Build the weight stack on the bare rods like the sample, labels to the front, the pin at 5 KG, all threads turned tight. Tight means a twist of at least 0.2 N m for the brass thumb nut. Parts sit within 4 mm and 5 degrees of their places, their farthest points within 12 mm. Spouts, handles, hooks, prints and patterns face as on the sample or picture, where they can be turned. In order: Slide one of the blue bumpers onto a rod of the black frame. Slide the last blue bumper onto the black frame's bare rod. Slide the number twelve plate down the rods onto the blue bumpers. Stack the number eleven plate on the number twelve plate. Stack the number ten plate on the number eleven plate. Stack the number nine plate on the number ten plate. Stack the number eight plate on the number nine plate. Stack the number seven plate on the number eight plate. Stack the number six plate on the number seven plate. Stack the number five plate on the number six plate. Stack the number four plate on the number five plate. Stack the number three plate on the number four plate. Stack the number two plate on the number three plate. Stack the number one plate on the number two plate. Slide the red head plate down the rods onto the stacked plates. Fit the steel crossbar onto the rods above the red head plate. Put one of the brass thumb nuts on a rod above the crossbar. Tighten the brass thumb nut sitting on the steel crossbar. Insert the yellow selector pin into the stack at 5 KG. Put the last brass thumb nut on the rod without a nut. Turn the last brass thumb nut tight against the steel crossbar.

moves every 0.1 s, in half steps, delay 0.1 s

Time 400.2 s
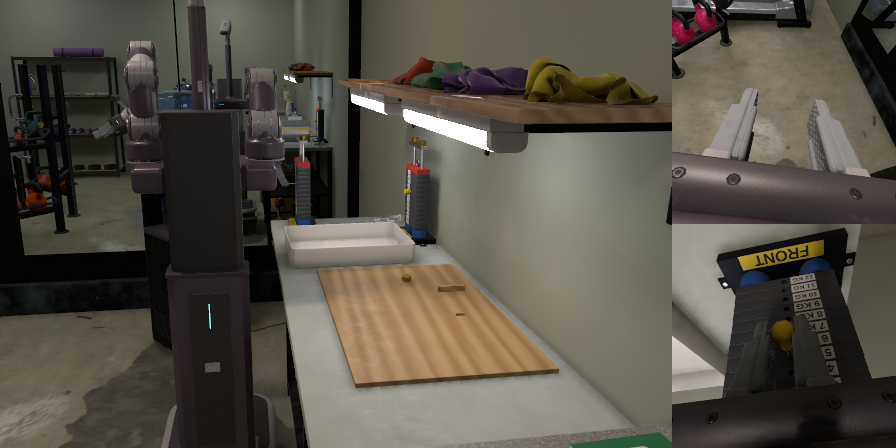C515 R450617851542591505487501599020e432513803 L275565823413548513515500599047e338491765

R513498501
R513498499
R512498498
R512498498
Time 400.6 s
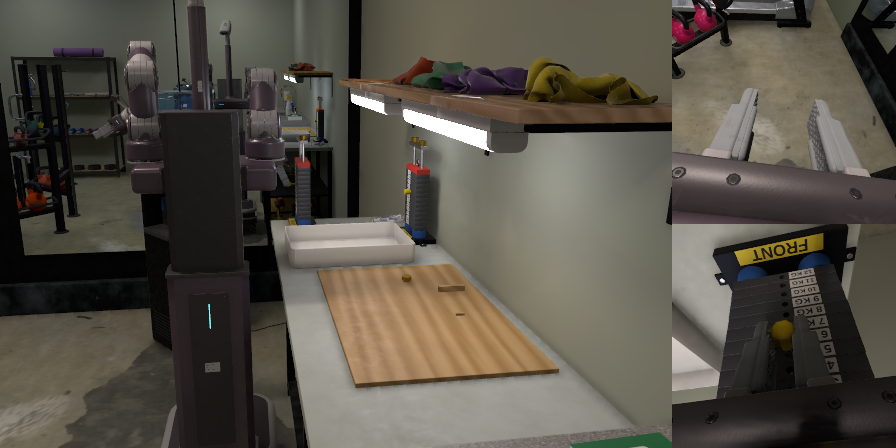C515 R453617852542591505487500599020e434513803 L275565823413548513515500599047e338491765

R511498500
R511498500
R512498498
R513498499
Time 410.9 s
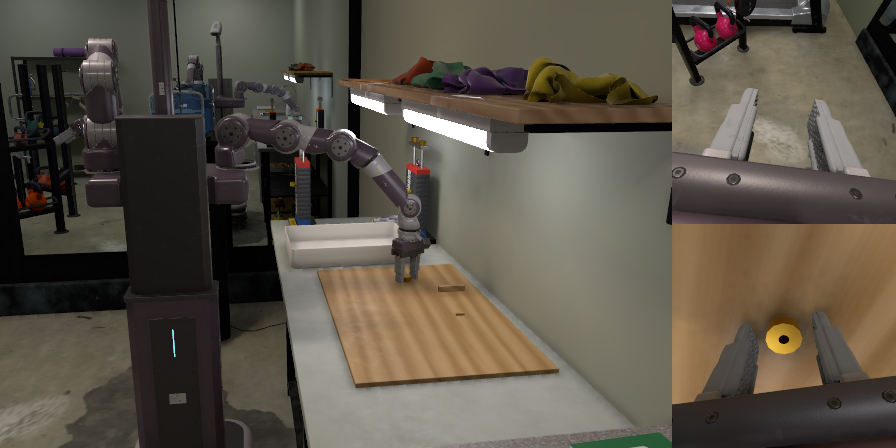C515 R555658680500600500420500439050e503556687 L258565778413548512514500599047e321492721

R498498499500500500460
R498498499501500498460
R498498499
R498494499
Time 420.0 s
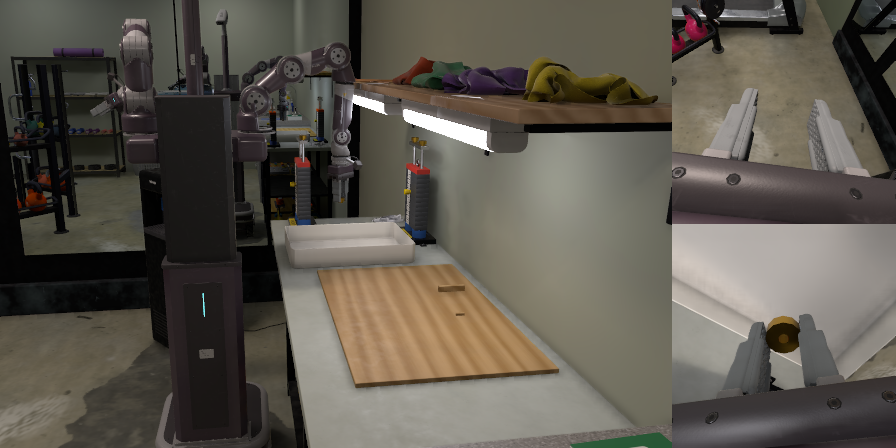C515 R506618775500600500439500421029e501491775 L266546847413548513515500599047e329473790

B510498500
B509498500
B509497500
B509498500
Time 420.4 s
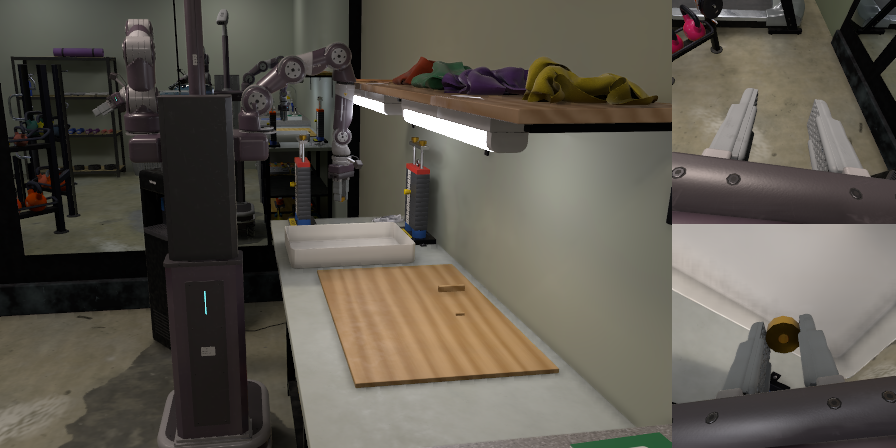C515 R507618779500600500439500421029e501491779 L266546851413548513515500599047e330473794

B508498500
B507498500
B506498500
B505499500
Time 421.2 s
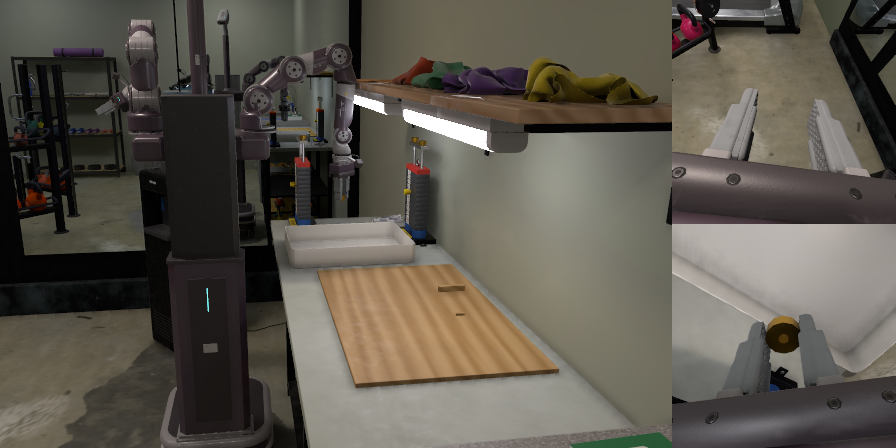C515 R507618784500600500439500421029e502491784 L267546856413548513515500599047e330473799

hold
hold
hold
hold
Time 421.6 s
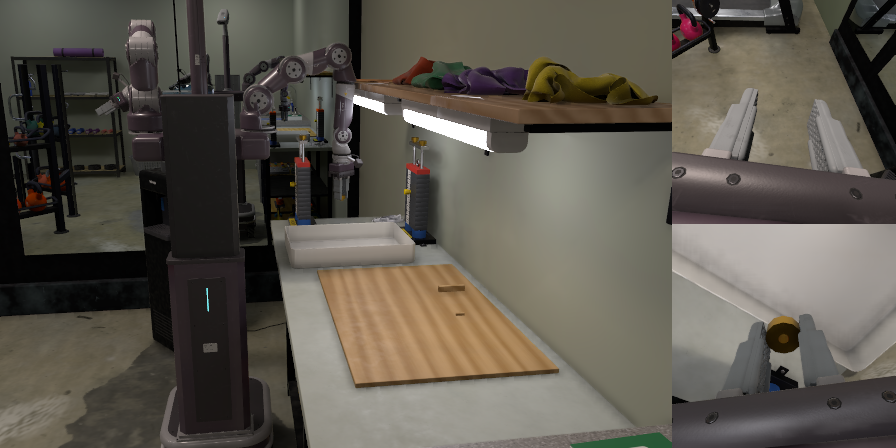C515 R507618785500600500439500421029e502491784 L267546856413548513515500599047e330473799

hold
hold
hold
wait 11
R475492503
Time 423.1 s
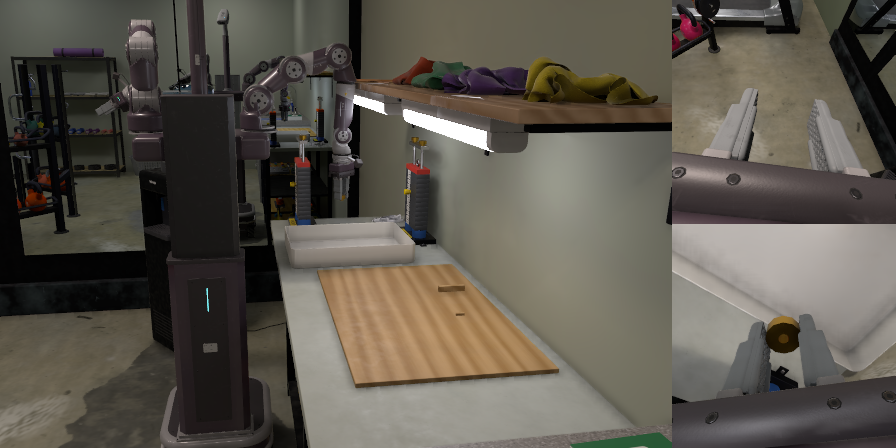C515 R507618785500600500439500421029e502491784 L267546856413548513515500599047e330473799

R450486506499498502500
R416474510499494508500
R396464512498490516500
R406462510496486520500
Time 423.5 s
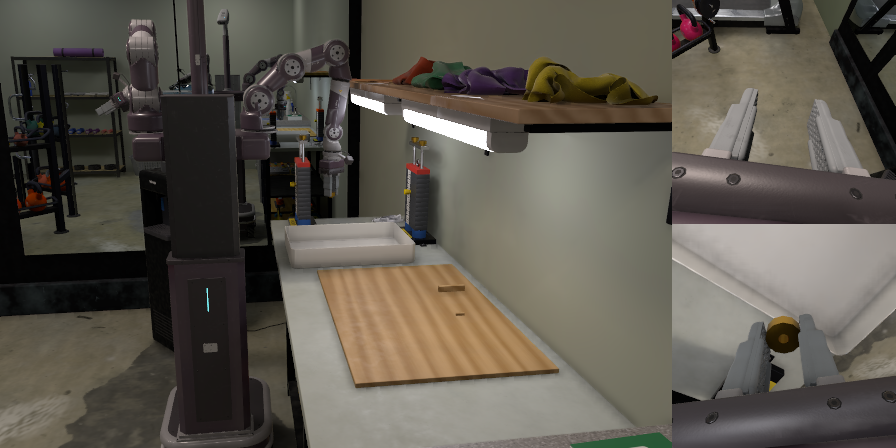C515 R492613787495600498442496419029e498487788 L267546856413548513515500599047e330473799

R426468507496486522500
R439470506496486522500
R440472504496486520500
R454480501497488514500
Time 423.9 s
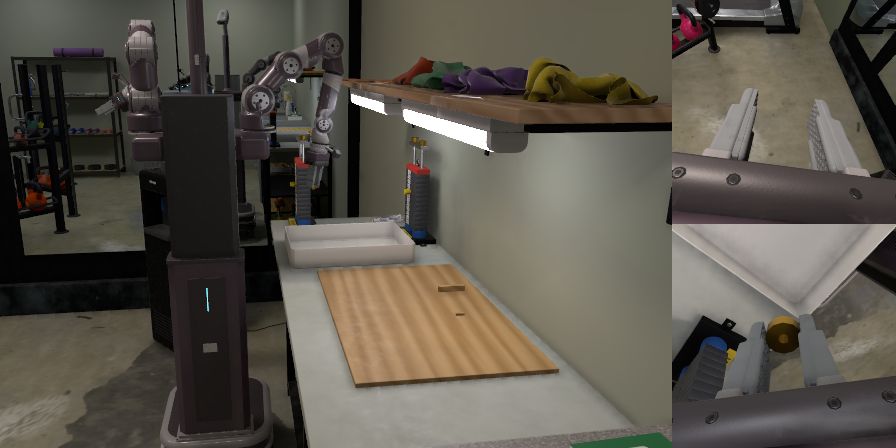C515 R477607788481598494452485413029e495482793 L267546856413548513515500599047e330473799

R477492499
hold
R499498497
hold
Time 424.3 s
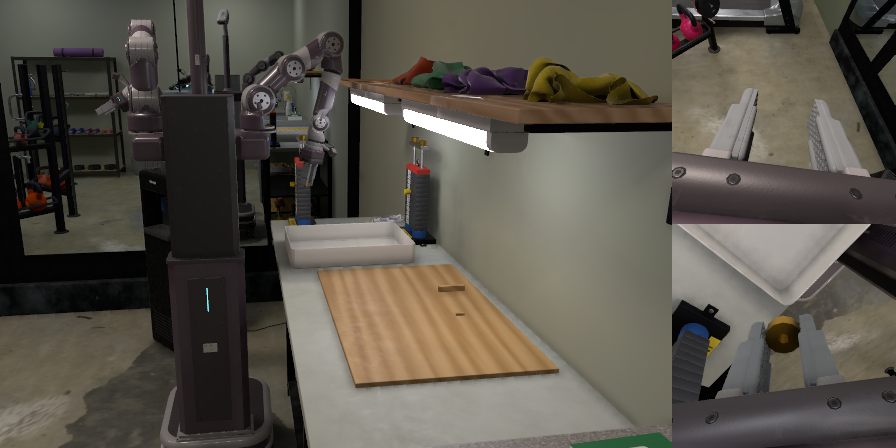C515 R474606788478597493455483412029e495482795 L267546856413548513515500599047e330473799

hold
R498496499
R491486505502496501500
R484474507501492503500
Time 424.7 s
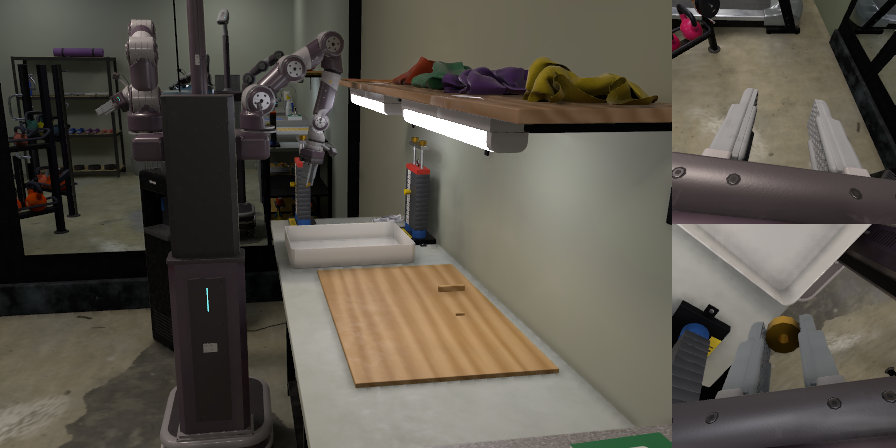C515 R474605789478597493456484412029e494480795 L267546856413548513515500599047e330473799

R475460509501490503500
R463432518502482505500
R456408530504470506500
R464394546507460498500
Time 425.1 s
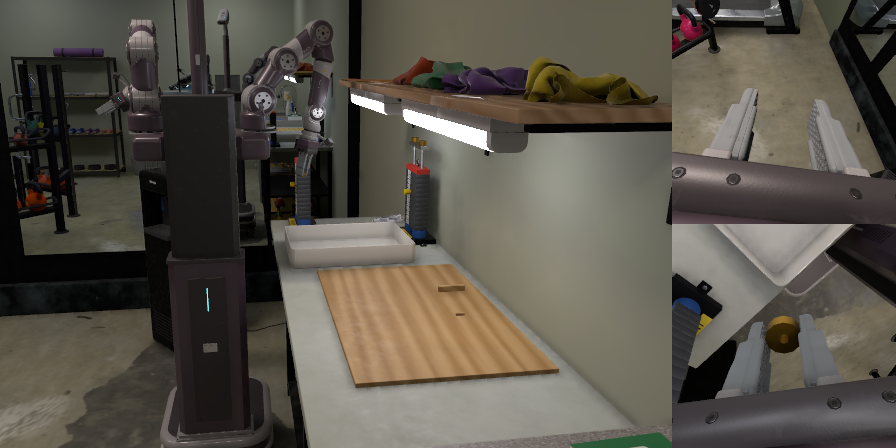C515 R467592793477597491469484406029e478467797 L267546856413548513515500599047e330473799

R479390563511454494500
R489392577514450493500
R496400587515446495500
R500410597512446496500
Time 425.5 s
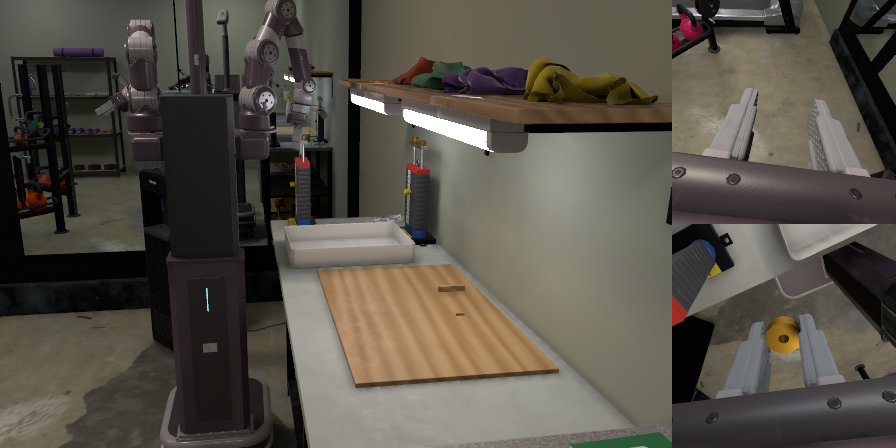C515 R464572806486599492499492400029e453454792 L266546856413548513515500599047e330473799

R501418606510448497500e453492483
R500430614508450497500
R497442621508454497500
R496458630509458495500
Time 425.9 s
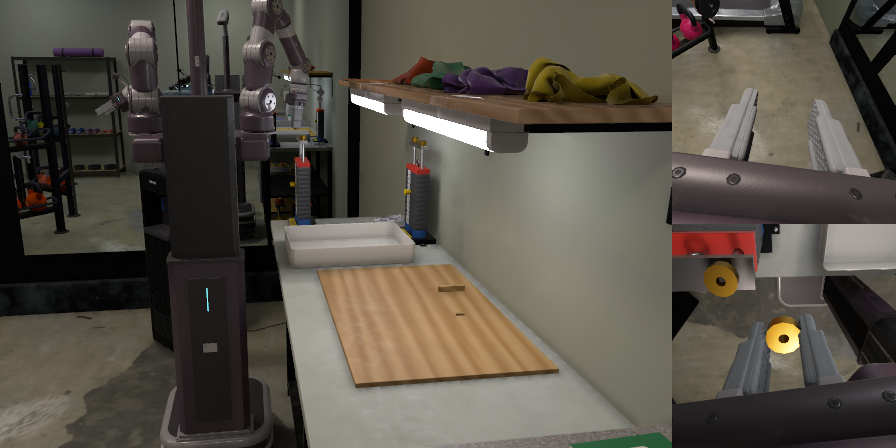C515 R463554832493600493539497408029e442451791 L267546856413548513515500599047e330473798

R495476631509464493500
R498496629509472493500
R501512610511478494500
R501528569508486497500
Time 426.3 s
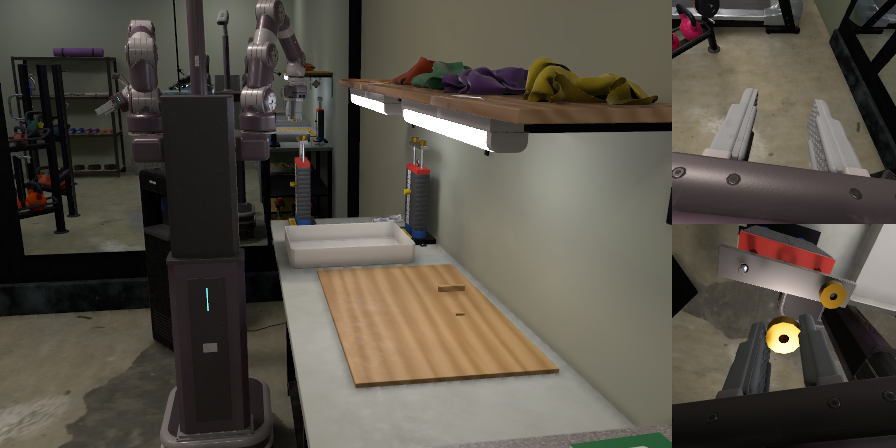C515 R462552858499600497558498419029e444456806 L267546856413548513515500599047e330473798

R499534530505494498500
R500522506
hold
hold
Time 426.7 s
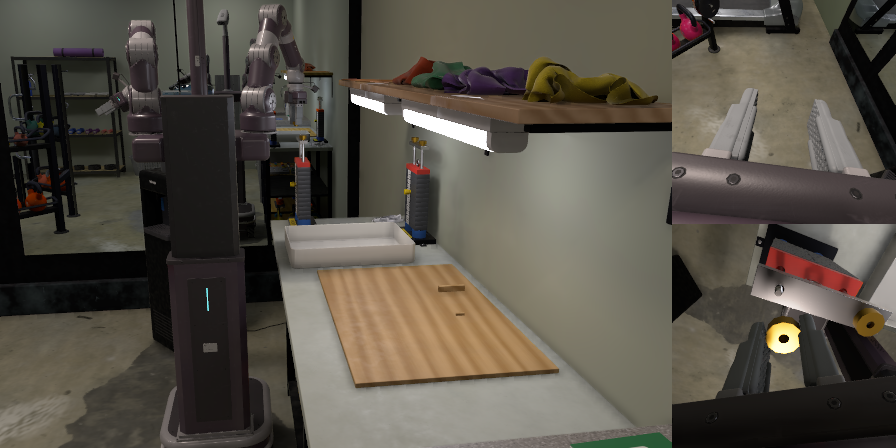C515 R462557862500600499560499420029e444458810 L267546856413548513515500599047e330473798

hold
R512498509
R521500517500498500500
R521514517
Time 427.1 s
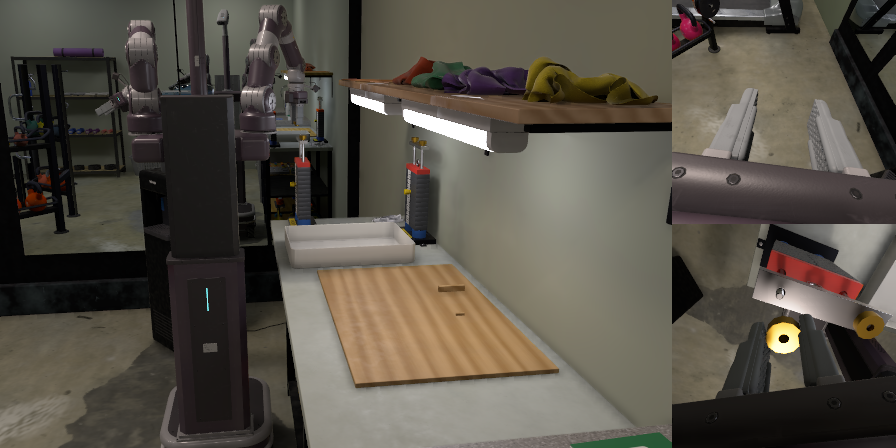C515 R464557864500600499561499421029e446459812 L267546856413548513515500599047e330473798

R517526511
R509530504
R501524498
R498514495
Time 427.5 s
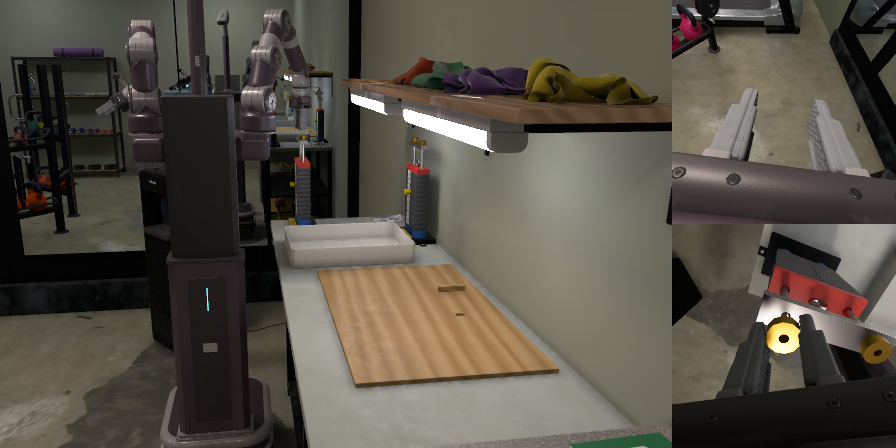C515 R466563866500600499561499421029e448462816 L267546856413548513515500599047e330473798

hold
hold
hold
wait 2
R501500498
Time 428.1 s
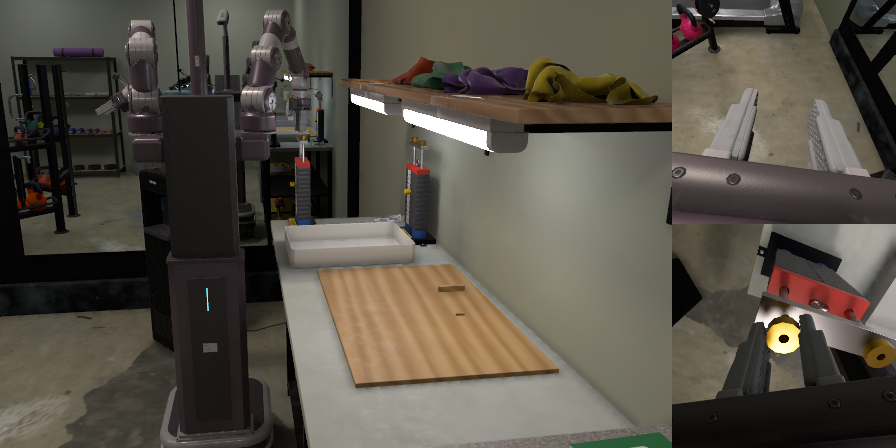C515 R466564866500600499561499421029e448462816 L267546856413548513515500599047e330473798

R499504497
R499508497
R499508497
R499508497
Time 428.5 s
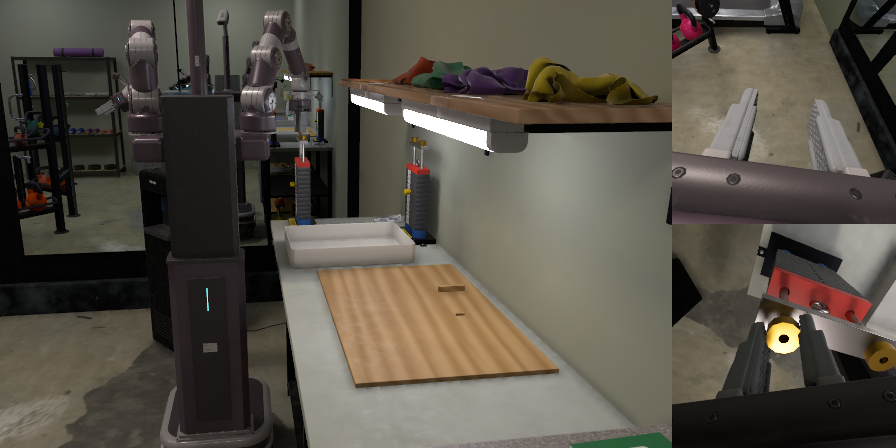C515 R466566866500600499561499421029e448463817 L267546856413548513515500599047e330473798

R500508496
R499512497
R499510497
R499498497
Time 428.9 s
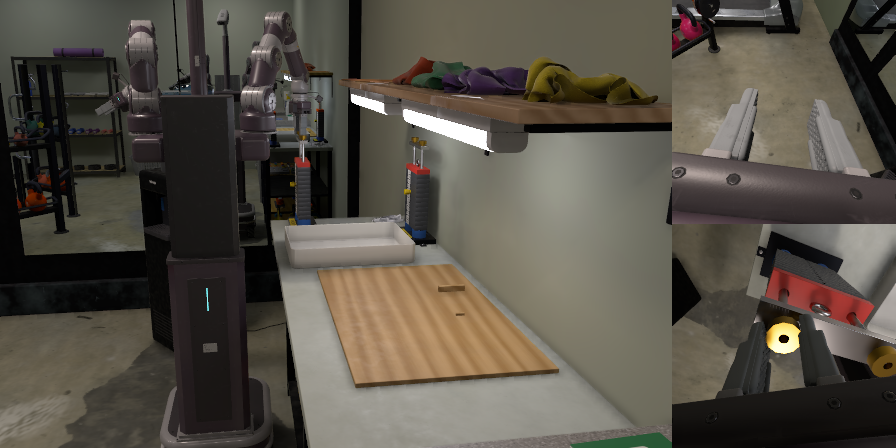C515 R466567866500600500561500421029e448464818 L267546856413548513515500599047e330473798

hold
hold
hold
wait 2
R501498498500508500505
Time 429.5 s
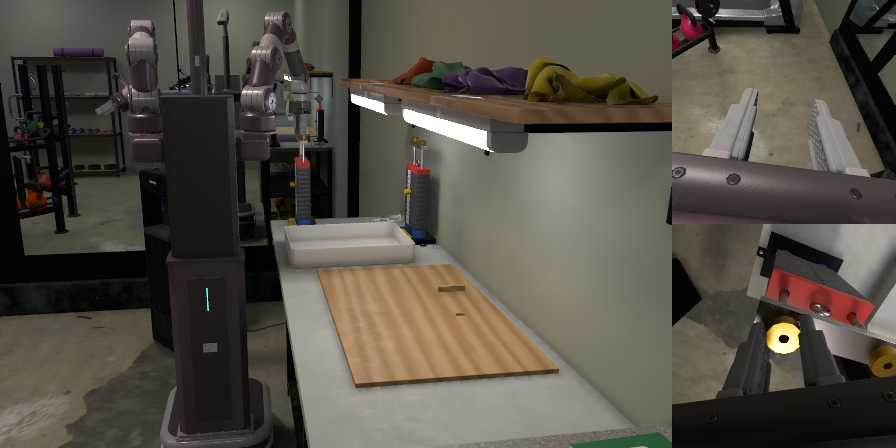C515 R466567866500600500561499421029e448464818 L267546856413548513515500599047e330473798

R501498498500546500500
R501500498500588500500
R501500498500608500500
R501500498499612497500
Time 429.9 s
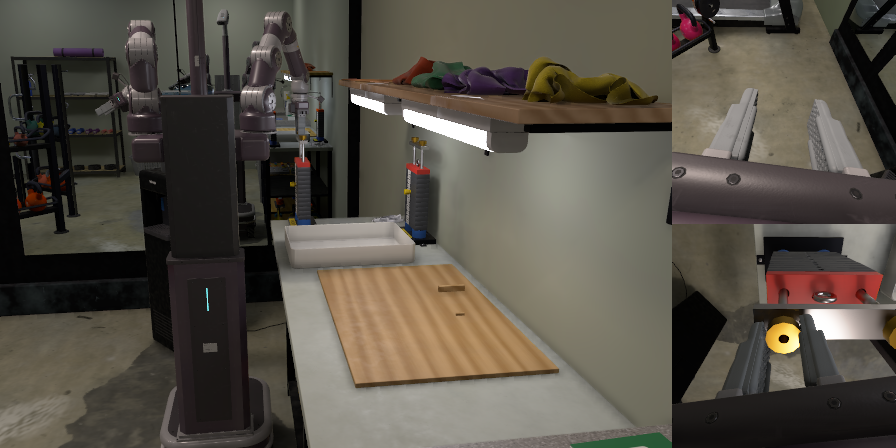C515 R466567866500600500512500401029e449464818 L267546856413548513515500599047e330473798

R501500498499614497500
R499500497500612500500
R499500497500612500500
R499500497498614499500
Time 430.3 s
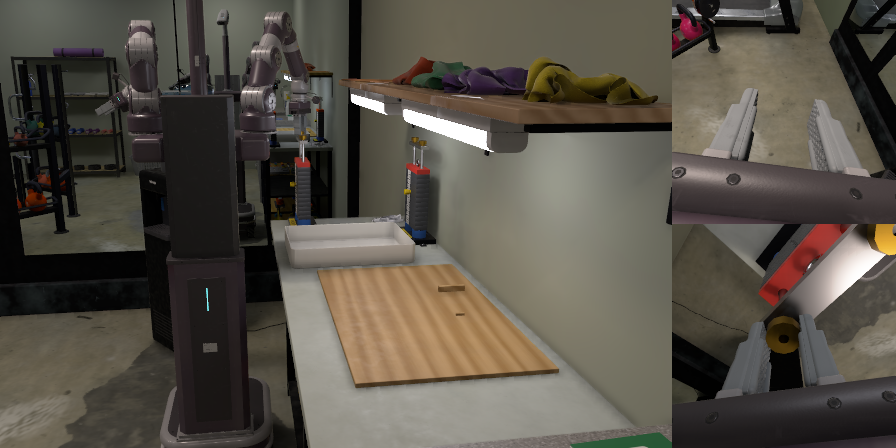C515 R466567866500600500435500424029e448464818 L267546856413548513515500599047e330473798

R499500497498614499500
R499500497500614500500
R499500497500614500500
R499500497498612499500
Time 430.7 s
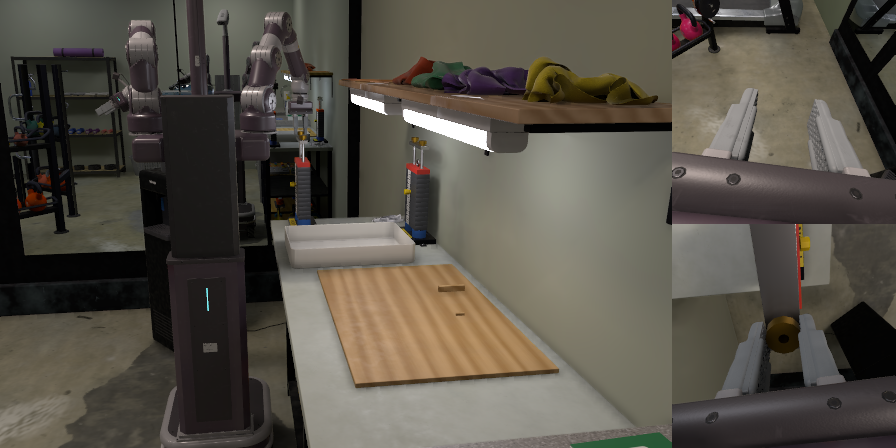C515 R466567866500600500400500498029e449464818 L267546856413548513515500599047e330473798

R499500497498612499500
R499500497499614497500
R499500497501614498500
R499500497501614498500
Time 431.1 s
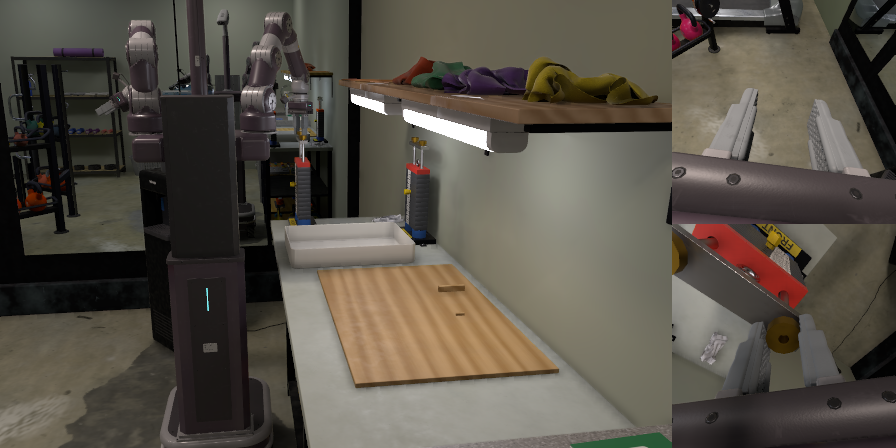C515 R466568866500600499424501565029e449464818 L267546856413548513515500599047e330473798

R499500497500614500500
R499500497500614500500
R499500497500612500500
R499500497498612499500
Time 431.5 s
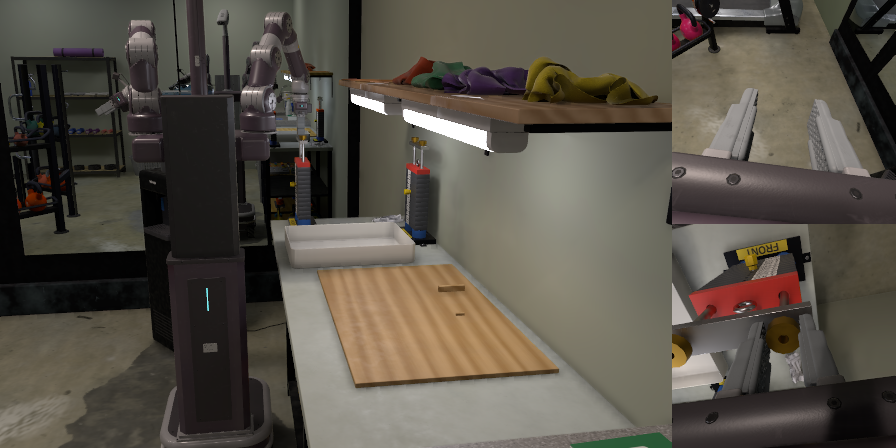C515 R466568866500600500508500600029e449464818 L267546856413548513515500599047e330473798

R498500499498614499500
R498500499499614497500
R498500499501614498500
R498500499501614498500
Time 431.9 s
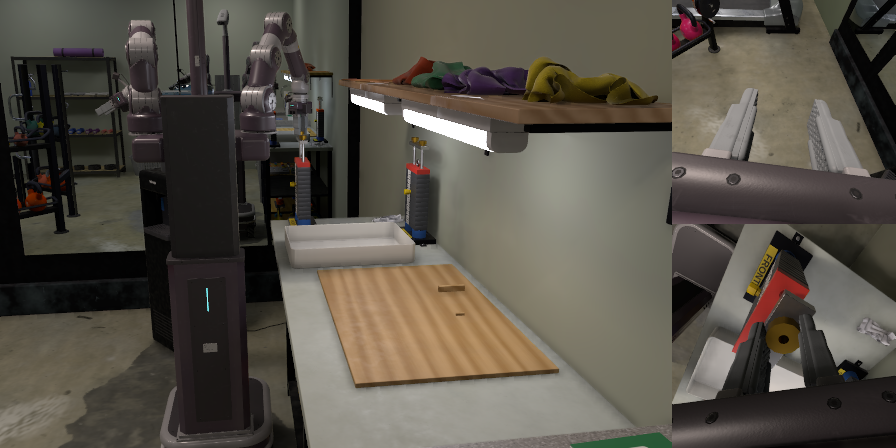C515 R466568866500600499579500561029e449464818 L267546856413548513515500599047e330473798

R498500499500612500500
R498500499500604500500
R498500499501568498500
hold
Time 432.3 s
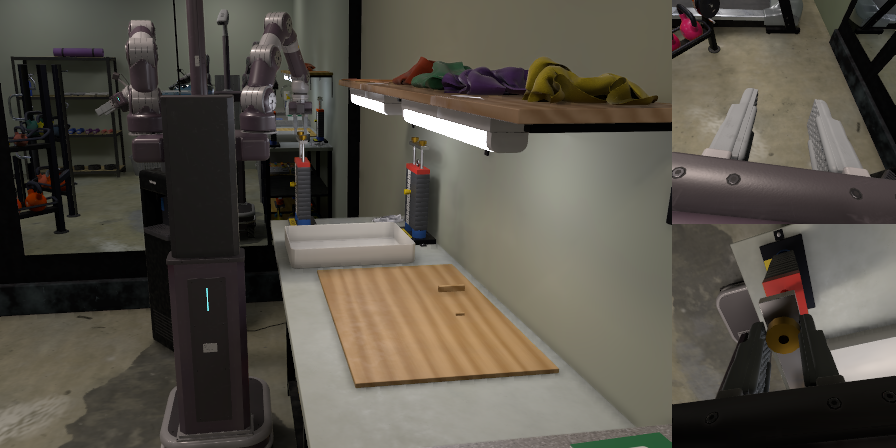C515 R466568866500600500600500496029e449464818 L267546856413548513515500599047e330473798

R500498500500504500500
hold
hold
R500500500502450501510
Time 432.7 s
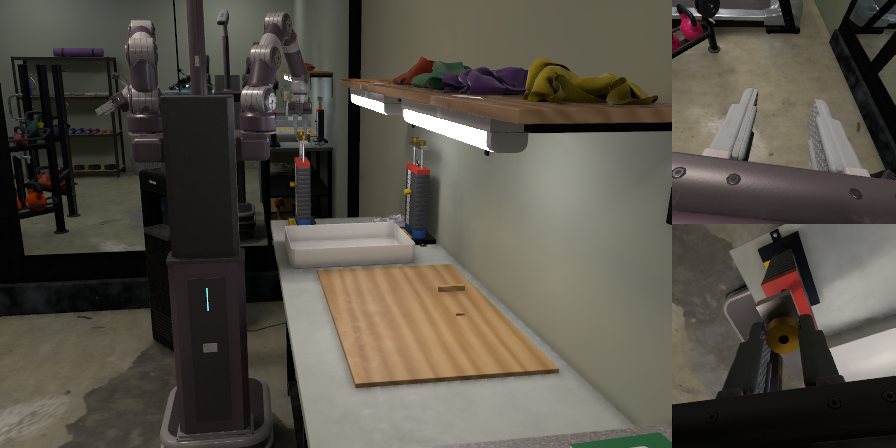C515 R466568866500600499600500494029e449464818 L267546856413548513515500599047e330473798

R500500500502402501500
R499498497502382501500
R499496497502380501500
R499496497501380503500
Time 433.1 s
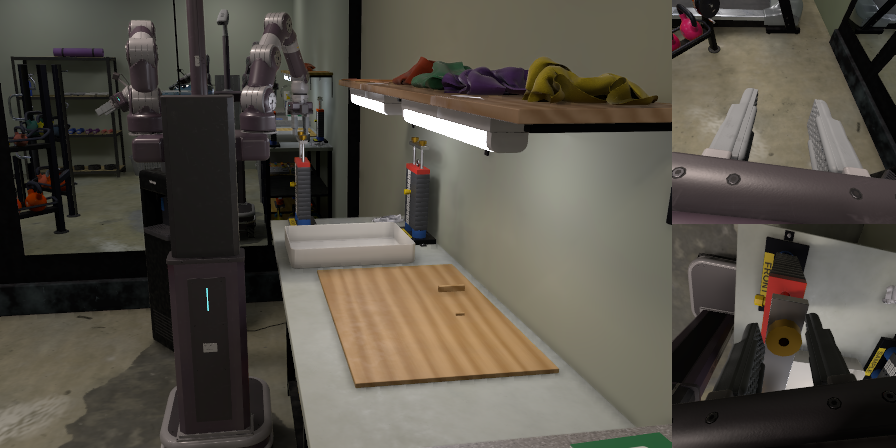C515 R466568866500600500575500566039e448464818 L267546856413548513515500599047e330473798

R499498497501382503500
R500500496501382503500
R501500496500380500500
R501498498500380500500
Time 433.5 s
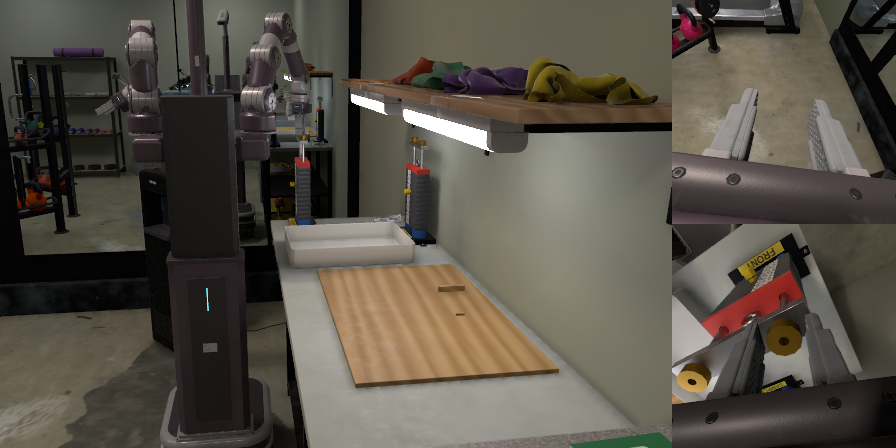C515 R466568866500600500508500600039e449464818 L267546856413548513515500599047e330473798

R499498497502382501500
R499498497501382503500
R499498497499380502500
R499498497500380500500
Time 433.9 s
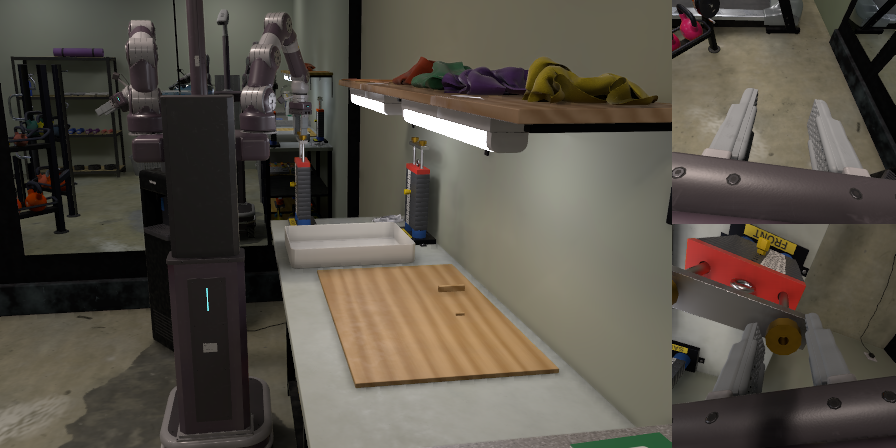C515 R466568866500600500421500561039e448465818 L267546856413548513515500599047e330473798

R499498497502380501500
R499498497502380501500
R501498498502382501500
R501498498500382500500
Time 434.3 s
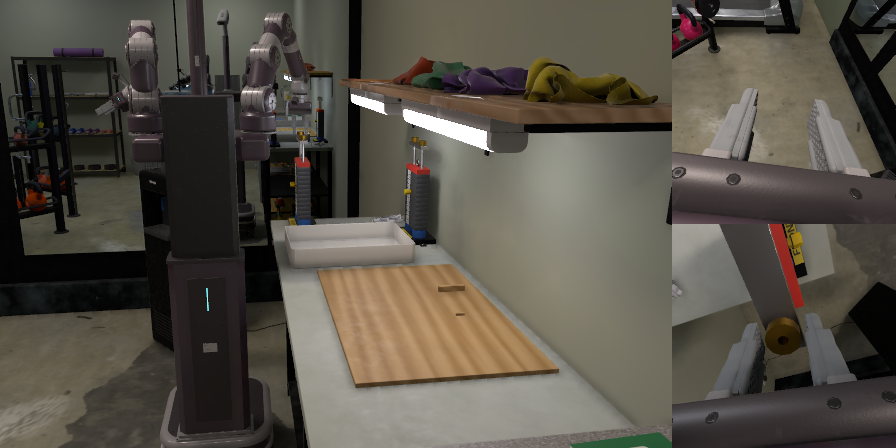C515 R466568866500600500402500478039e448464817 L267546856413548513515500599047e330473798

R499498497500380500500
R499498497499380502500
R501498498501382503500
R501498498502382501500
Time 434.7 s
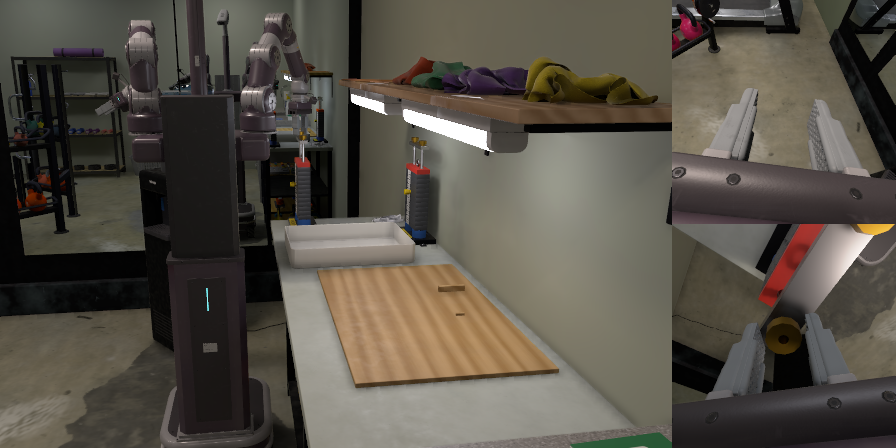C515 R466568866499600499455499411039e449465818 L267546856413548513515500599047e330473798

R499498497502380501500
R500498496502380501500
R499498497502382501500
R499498497502380501500
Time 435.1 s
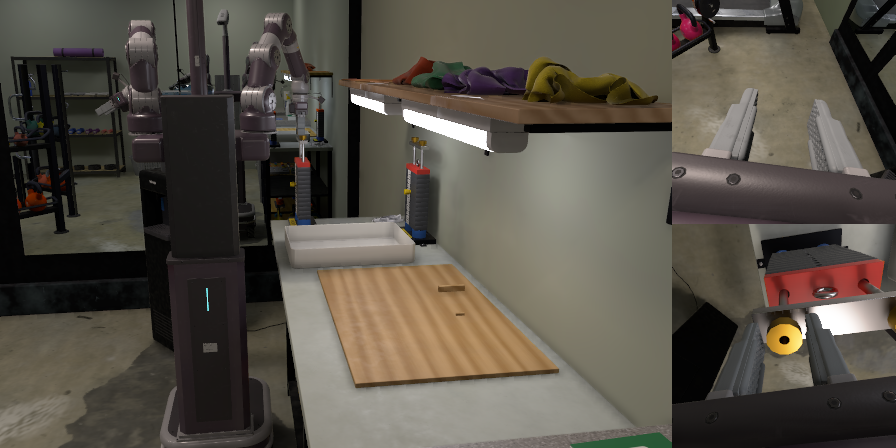C515 R466568866500600500539500408039e448465817 L267546856413548513515500599047e330473798

R499500497500388500500
R501500498500430500500
R501498498500474500500
hold
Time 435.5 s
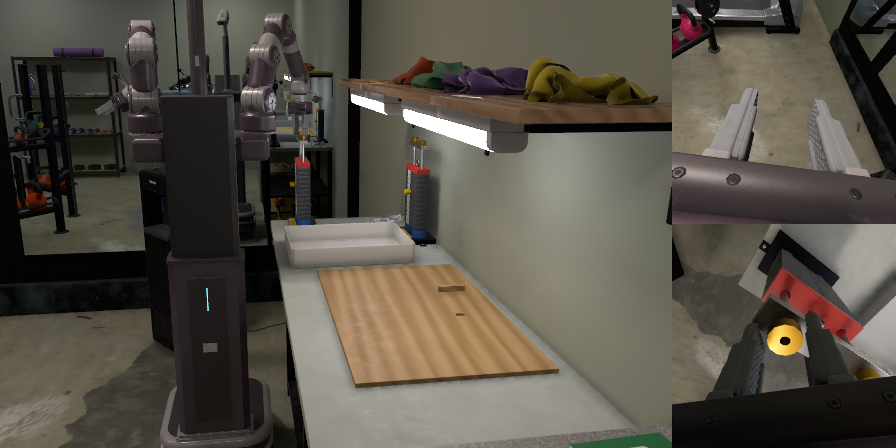C515 R466568866500600500581500441039e448465818 L267546856413548513515500599047e330473798

R500498496
R500498496500508500487
R499498497500546500500
R499500497500586500500
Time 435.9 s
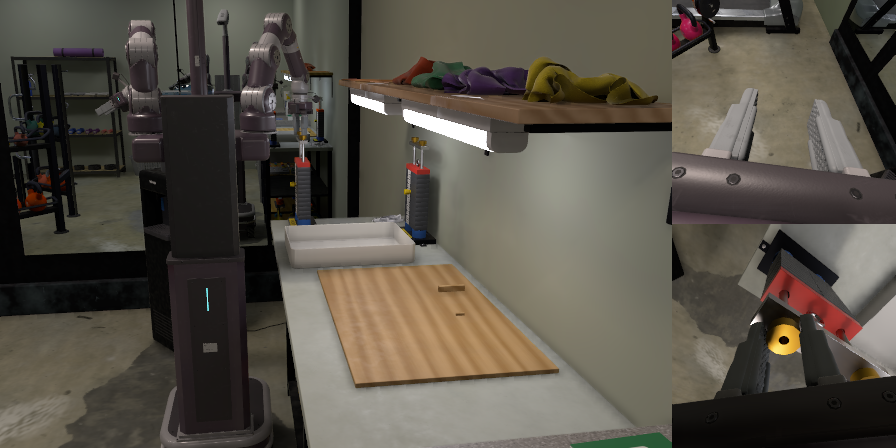C515 R466568866500600500572500431028e448465817 L267546856413548513515500599047e330473798

R499500497500606500497
R499500497500612500500
R499500497499612497500
R499500497499610497500
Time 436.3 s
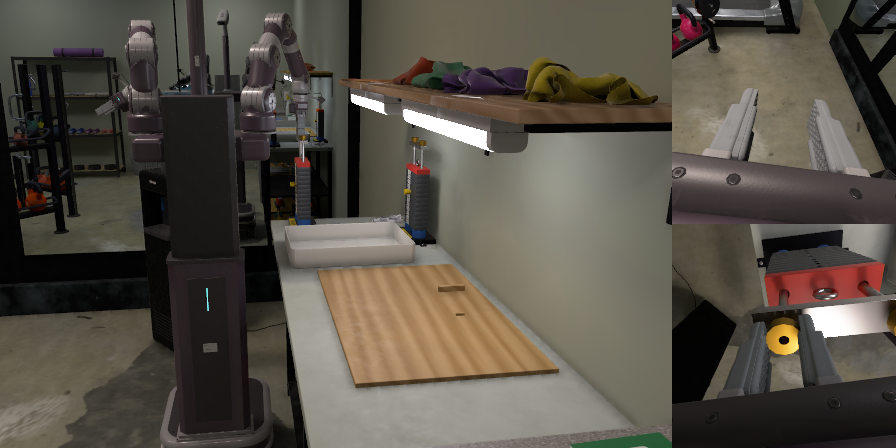C515 R466568866500600500511500401028e448465817 L267546856413548513515500599047e330473798

R499500497498610499500
R499500497500612500500
R499500497498612499500
R499500497498610499500
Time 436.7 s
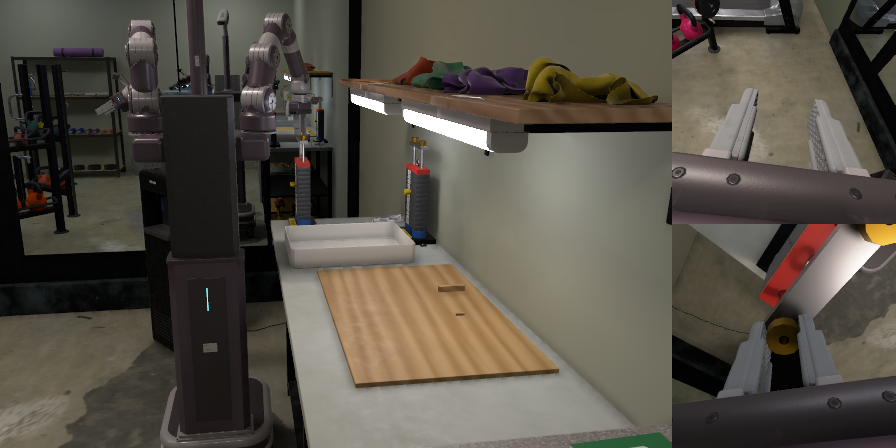C515 R466568866500600500428500431028e448465817 L267546856413548513515500599047e330473798

R499500497500610500500
R499500497500612500500
R499500497498612499500
R499500497498610499500
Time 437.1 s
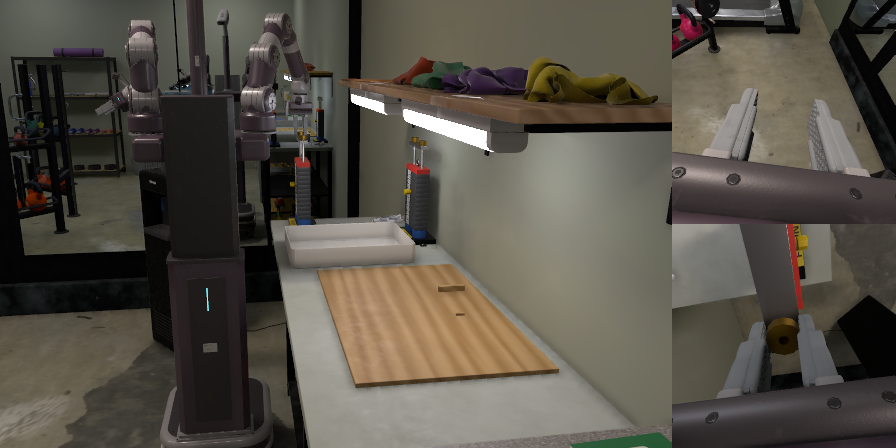C515 R466568866500600500400500506028e448465817 L267546856413548513515500599047e330473798

R499500497500610500500
R499500497501612498500
R499500497499612497500
R499500497500610500500
